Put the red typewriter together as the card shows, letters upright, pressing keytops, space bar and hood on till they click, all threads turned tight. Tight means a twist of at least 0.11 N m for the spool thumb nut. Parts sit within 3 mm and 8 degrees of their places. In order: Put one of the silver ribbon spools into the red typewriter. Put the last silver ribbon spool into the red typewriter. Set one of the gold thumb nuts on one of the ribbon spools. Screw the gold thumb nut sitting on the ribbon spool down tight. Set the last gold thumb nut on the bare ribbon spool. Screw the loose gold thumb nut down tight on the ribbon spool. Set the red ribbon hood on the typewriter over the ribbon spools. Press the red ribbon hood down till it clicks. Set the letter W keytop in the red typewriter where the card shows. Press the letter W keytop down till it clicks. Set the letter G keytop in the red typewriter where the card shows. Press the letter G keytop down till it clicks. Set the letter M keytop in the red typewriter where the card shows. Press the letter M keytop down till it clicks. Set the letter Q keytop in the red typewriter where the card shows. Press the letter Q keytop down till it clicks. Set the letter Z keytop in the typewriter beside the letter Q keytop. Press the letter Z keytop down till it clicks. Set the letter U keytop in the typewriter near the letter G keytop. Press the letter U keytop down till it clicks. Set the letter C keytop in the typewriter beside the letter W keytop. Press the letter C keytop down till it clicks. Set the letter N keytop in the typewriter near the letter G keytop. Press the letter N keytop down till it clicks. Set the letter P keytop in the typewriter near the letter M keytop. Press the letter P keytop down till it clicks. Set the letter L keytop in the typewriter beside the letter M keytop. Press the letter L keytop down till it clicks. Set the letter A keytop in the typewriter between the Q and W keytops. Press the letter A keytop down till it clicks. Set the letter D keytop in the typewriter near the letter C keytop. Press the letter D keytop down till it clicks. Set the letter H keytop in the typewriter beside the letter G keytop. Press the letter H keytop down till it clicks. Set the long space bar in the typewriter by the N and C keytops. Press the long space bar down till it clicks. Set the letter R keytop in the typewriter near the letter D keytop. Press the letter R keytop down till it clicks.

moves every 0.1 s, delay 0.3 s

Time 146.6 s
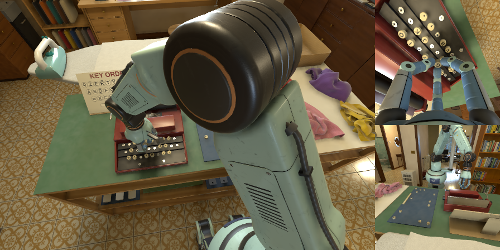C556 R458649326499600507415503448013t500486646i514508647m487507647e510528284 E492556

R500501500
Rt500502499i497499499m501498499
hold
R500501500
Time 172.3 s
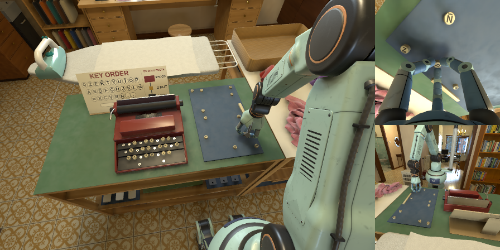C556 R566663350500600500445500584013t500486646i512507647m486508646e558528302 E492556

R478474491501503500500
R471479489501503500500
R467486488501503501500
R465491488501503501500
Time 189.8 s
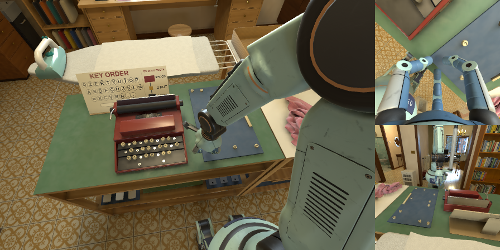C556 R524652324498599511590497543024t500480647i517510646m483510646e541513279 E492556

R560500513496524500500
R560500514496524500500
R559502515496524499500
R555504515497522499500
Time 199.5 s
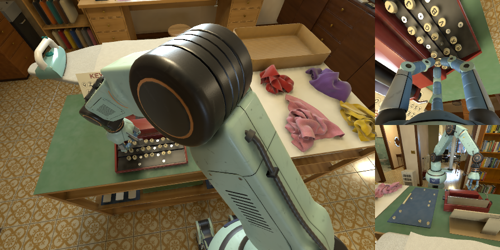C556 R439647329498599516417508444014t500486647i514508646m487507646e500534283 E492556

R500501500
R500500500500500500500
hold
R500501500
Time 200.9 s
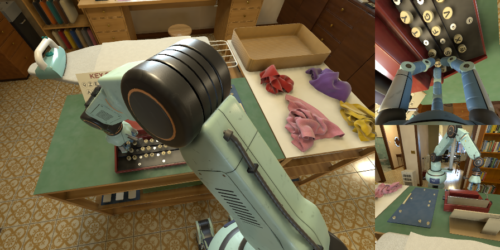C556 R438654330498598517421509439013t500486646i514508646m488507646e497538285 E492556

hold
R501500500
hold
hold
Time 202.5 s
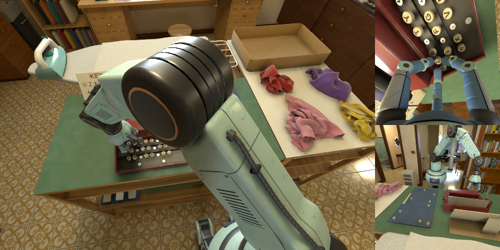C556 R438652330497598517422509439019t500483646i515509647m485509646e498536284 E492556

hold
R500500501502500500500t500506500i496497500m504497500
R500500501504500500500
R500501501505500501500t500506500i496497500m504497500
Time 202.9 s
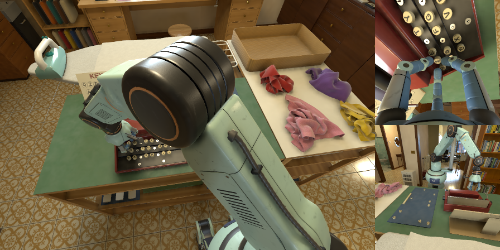C556 R438652330497598517422509438020t500482647i515509647m485509646e498536284 E492556

R500501502505500501500t500506500i495497500m504497500
R500500501505500501500t500506500i495497500m504498500
R500500501505500501500t500506500i495497500m505498500
R500503500t500505500i495497500m505498500
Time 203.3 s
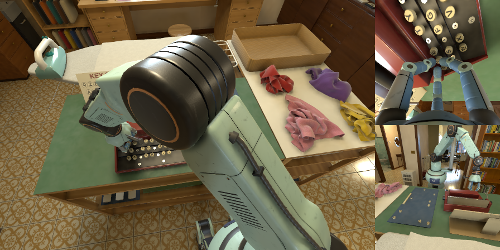C556 R438652330496597524422512439008t500489647i511506647m489506647e498535283 E492556

R500506500m505497499
R500508500501500500500t500504498i496497498m504497498
R500512500t500506497i494497497m506496497
R500514500
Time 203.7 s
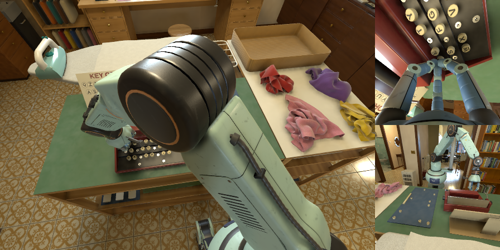C556 R438652331495596528422514439000t500493648i506504647m492505648e498535283 E492556

R500515501t500508497i495498499
Rt500511494i492495496m511495493
Rt500515492i487493493m516492490
R500513503499500499500t500516492
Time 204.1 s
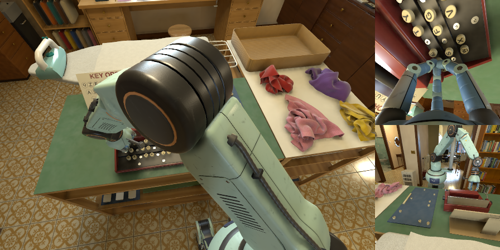C556 R437654330495595530422515440000t500492648i504502645m492503648e497536283 E492556

Rt500515492m516492490
hold
R500512502
R500507502t500508494i494496496m510495493
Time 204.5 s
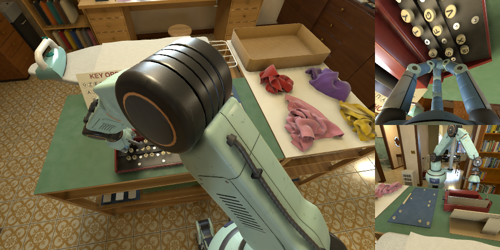C556 R437654330495595529422515439000t500493648i503502644m492504647e497536283 E492556

R501500502t500496497i505503500m499502497
R504486503498503500500t500488499i513507502m492506499
R510470503498508502500t500488500i513507502m491506500
R526463505498511503500
R543468507497513503500
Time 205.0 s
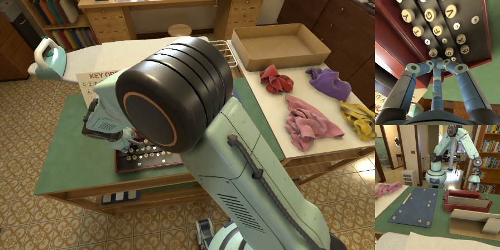C556 R438653330496596529422515440001t500491646i506504644m492504646e499534282 E492556

R554480511496515503500
R561491514496515503500
R562498517496515503500
R562499519496515502500
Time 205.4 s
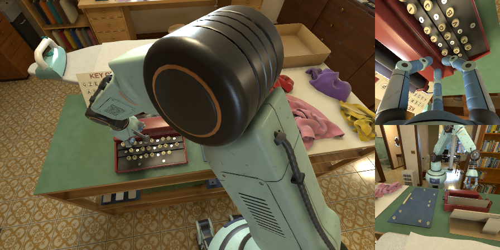C556 R452639333496597526412508454023t500480646i517510646m483510646e513523280 E492556

R561500522496515502500
R559500526496515502500
R557500530496516501500
R556500533497516501500
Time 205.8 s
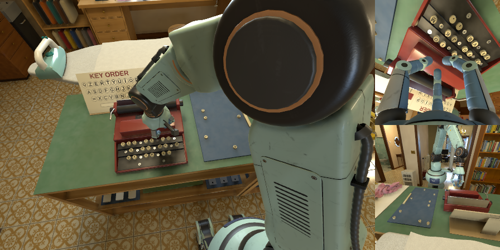C556 R479638341496598520403502475024t500480646i517510646m483510646e527518282 E492556

R554500537497515501500
R551500539497515501500
R549501542497515501500
R548501544497516501500
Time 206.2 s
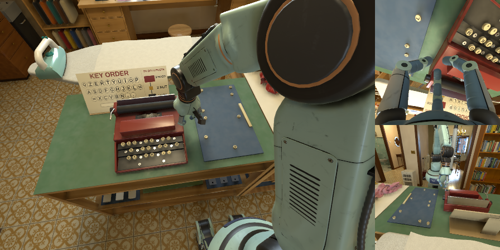C556 R504638355497599515400497498024t500480646i517510646m483510646e536519288 E492556

R545500545497515500500
R545500548497516500500
R544501549497516500500
R543503550497515500500
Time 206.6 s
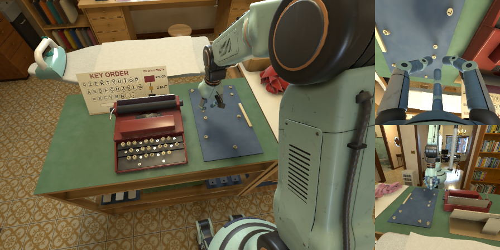C556 R525638374498599510403496522024t500480646i517510646m483510646e542527299 E492556

R540507549498515500500
R539514549498516500500
R535525545498515500500
R529534538498514500500
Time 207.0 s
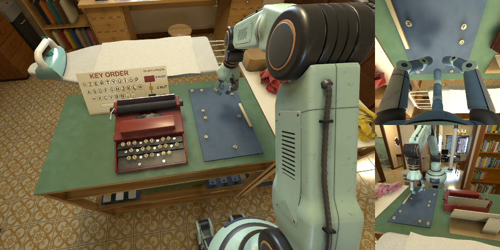C556 R544638395499600505410497544024t500480646i517510646m483510646e549543315 E492556

R518538525499512499500
R509537513500510499500
R502526505500506499500
R500516502500503500500
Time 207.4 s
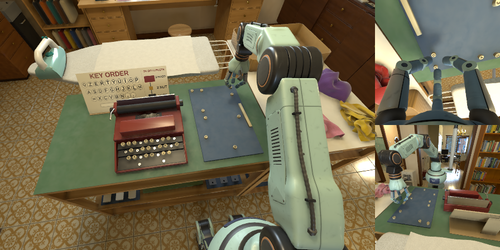C556 R559650413499600500422500563024t500480646i517510646m483510646e556571329 E492556

R499508501
hold
hold
hold
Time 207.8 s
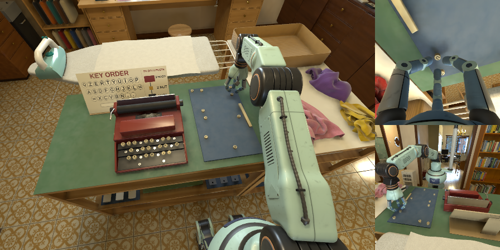C556 R560660415500600499428501569024t500480646i517510646m483510646e556579331 E492556

R500504500
R500509499500501500500
R500511499
R500510499
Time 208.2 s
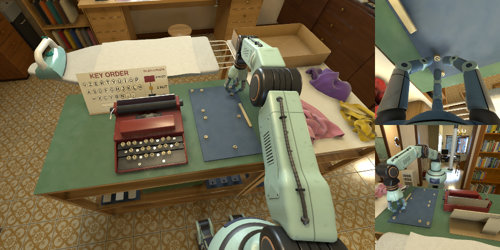C556 R560661415500600500428500569024t500480646i517510646m483510646e556579331 E492556

R500508500
R500506500
hold
hold
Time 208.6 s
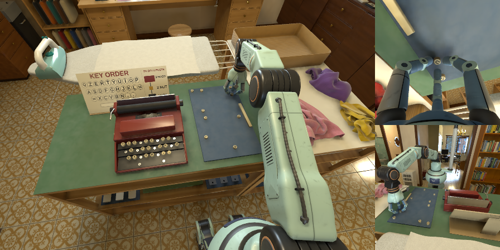C556 R560665415500600500428500570024t500480646i517510646m483510646e556580331 E492556

hold
Rt500505500i496498500m504498500
hold
Rt500505500i496498500m504498500
R500500500500501500500t500505500i496497500m504498500
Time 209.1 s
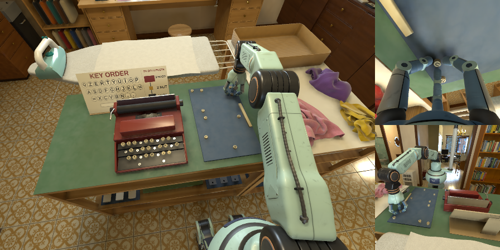C556 R560666415500600500428500570024t500480646i517510646m483510646e556581331 E492556

Rt500505500i496497500m504498500
Rt500501500i499499500m501499500
Ri498499498m502498498
Rt500501498
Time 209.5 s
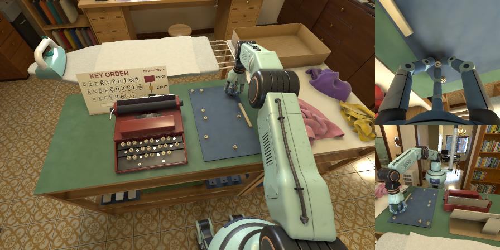C556 R560666415500600500429500570013t500486647i513508647m487508647e556581331 E492556

Rm502499499
Rt500502499
hold
R500497500
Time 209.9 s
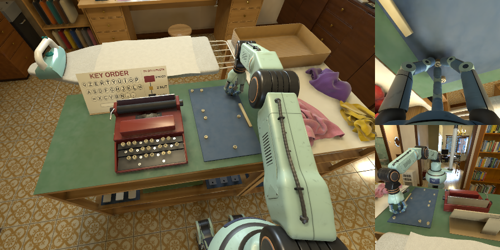C556 R560666415500600500429500570013t500486647i513508646m487507646e556581331 E492556

R500493500
R499486500501500500500
R499479499501501500500
R497471497501503500500
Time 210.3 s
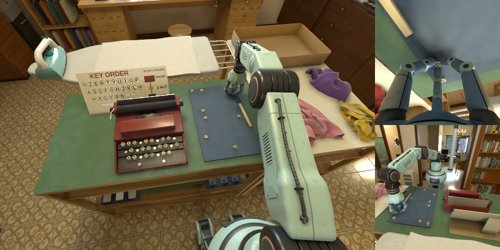C556 R560665415500600500429500570013t500486647i513508646m487508647e556580331 E492556

R494468494501505500500
R489466491501505500500
R485469487501505500500
R481473484501505500500
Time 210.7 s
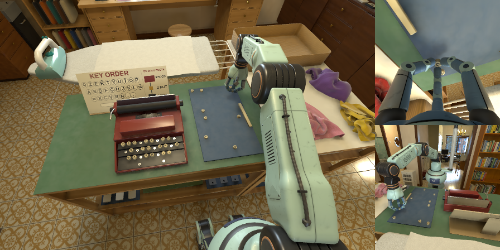C556 R559655414500600501431499573013t500486647i513508646m487508647e555569328 E492556

R477477481501505500500
R475482478501505501500
R474487476501505501500
R472491476501504500500
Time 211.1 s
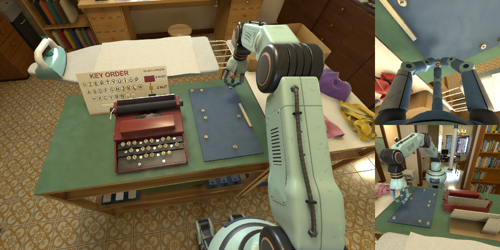C556 R552642408500600504437497578013t500486647i513508646m487508647e551553321 E492556

R472494476501504500500
R471496476500505501500
R471498476500505501500
R471499475501505501500
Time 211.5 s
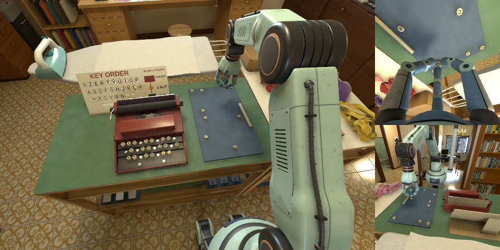C556 R540637397500600506443495582013t500486647i513508646m487508647e545540313 E492556

R471499475501505501500
R471500475501505501500
R471500476501505501500
R471500475501504501500
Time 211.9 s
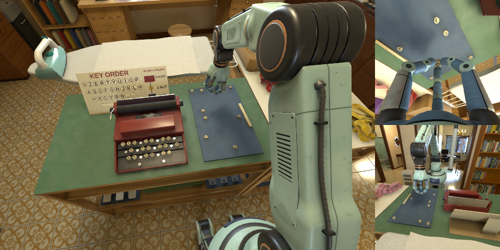C556 R527636386499600508449493586013t500486647i513508646m487508647e541532305 E492556

R471500475501504501500
R472500475501505501500
R471500476501505501500
R471500476501505501500
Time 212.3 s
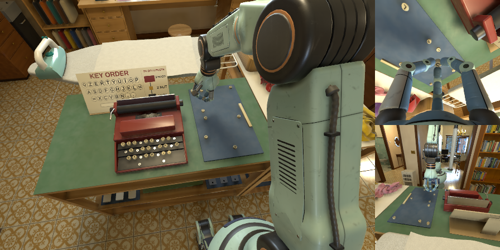C556 R515636375499600510456491589013t500486647i513508646m487508647e536527298 E492556

R472501475501505501500
R472500475501505501500
R471500475501504501500
R471500476501504501500
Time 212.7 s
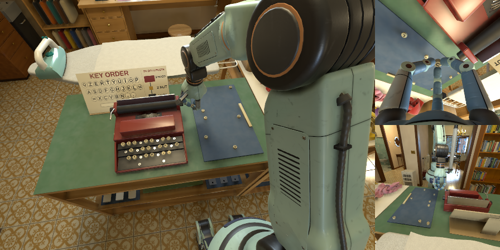C556 R502636364499599512463489592013t500486647i513508646m487508647e532523292 E492556

R471500476500505501500
R472500476500505501500
R471500475501505501500
R471502476501504501500
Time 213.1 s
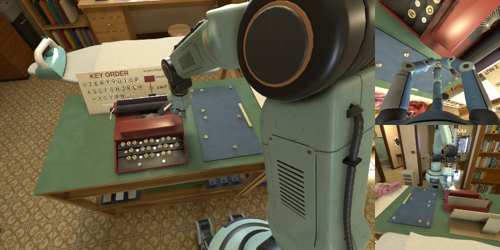C556 R489636353498599514470486594013t500486647i513508646m487508647e528521287 E492556

R472505476501504501500
R475511478501505502500
R479517481501505502500
R487521488501504501500
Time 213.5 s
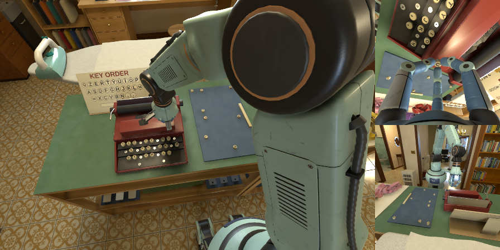C556 R477637342498599515477485596013t500486647i513508646m487508647e523520283 E492556

R494521495
R498516498500501501500
R499510500
hold
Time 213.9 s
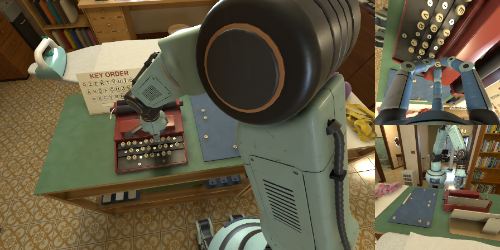C556 R469645335498598517484483597013t500486647i513508646m487508647e517523284 E492556

hold
hold
R500506499500501500500
R499511499
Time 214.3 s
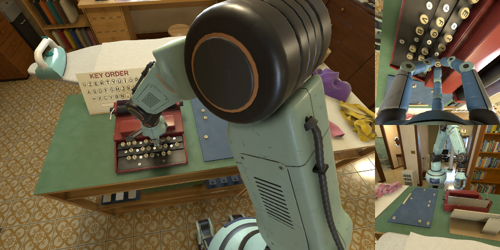C556 R468648335497598517484483597013t500486647i513508646m487508647e516524285 E492556

R498511499
R498509499
R499507499
R499505500
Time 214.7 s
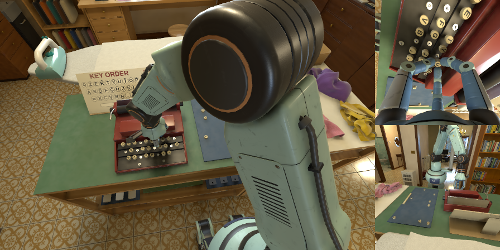C556 R468651335498598517485483597013t500486647i513508646m487508647e514526286 E492556

R500502500
hold
hold
hold
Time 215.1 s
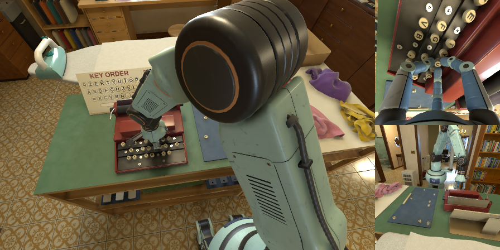C556 R468654335497598517485483597013t500486647i513508646m488508646e513527287 E492556

R500500500
hold
hold
R500499500500501500500t500501500i499500500m500499500
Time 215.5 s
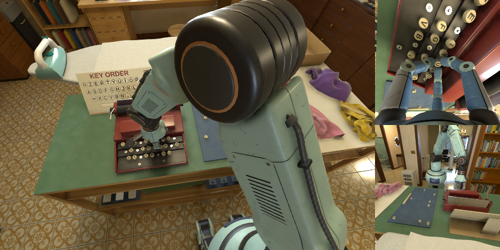C556 R468654335497598517485483597013t500486647i513508646m488508646e513527287 E492556

Rt500500499i500500501m501500500
Rt500498500i502501500m498501500
R500499500t500497500m498502500
R500497500i502501499
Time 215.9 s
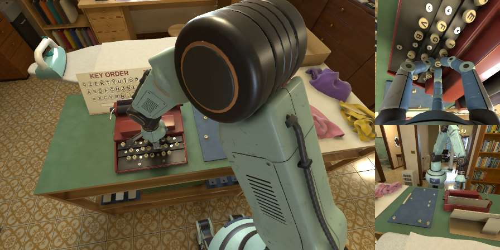C556 R468654334498598517486483597013t500486647i514508647m488508647e513527287 E492556

R500496500500499500500t500498500i501500500m498501500
R499496501
R499497501
R499498500m499499500
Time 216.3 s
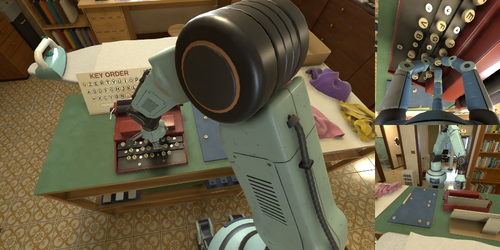C556 R468653334498598517486483597018t500483647i515509646m486510647e514527286 E492556

hold
hold
hold
R500501501499498500500t500505500i496498500m505497500
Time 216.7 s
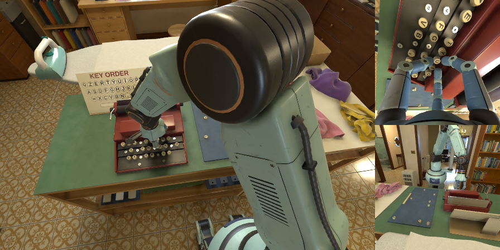C556 R467652335498598517485483597019t500482646i516509646m485509647e514526286 E492556

R500501501499496500500
R501501501499496500500t500505500i496498500
R501501500499496499500t500503499i495497498m505497498
R500502500498496499500t500509495i488493493m512493493
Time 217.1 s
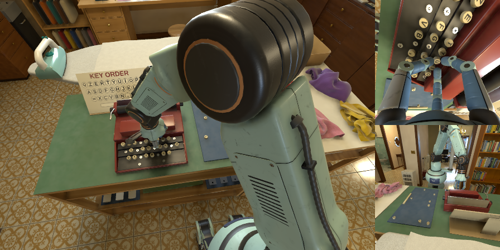C556 R467652335497599516482483597013t500486647i513507647m488507647e514527286 E492556

R499502500498496500500t500500501i499500500m500501500
R500502500t500498502m497502502
R501503500t500497502
R500503500m498501501
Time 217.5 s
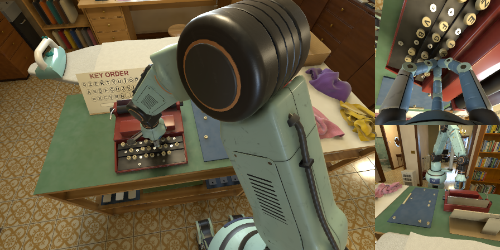C556 R467653335497599514476486596000t500491645i507504644m493504644e514527287 E492556

R500502500
hold
hold
R500501500500503500500
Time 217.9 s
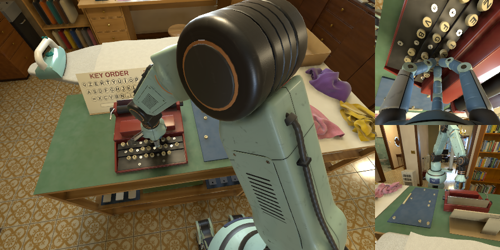C556 R467653335497599514476486596007t500489646i510506646m490506646e514528288 E492556

R500501500500507500500t500498500
R500501500500508500500
R500501500500508500500
R500501500500508500500t500499501i501500501
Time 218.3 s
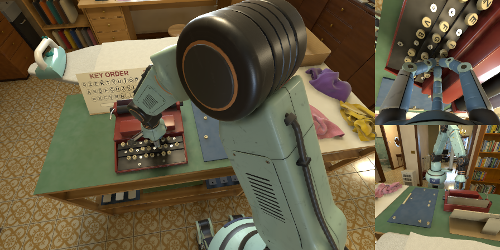C556 R467654335497599514481486597007t500489646i510506646m490506647e513528288 E492556

R500500500500508500500
R500499500
R500497500t500501500
R500494500500499500500
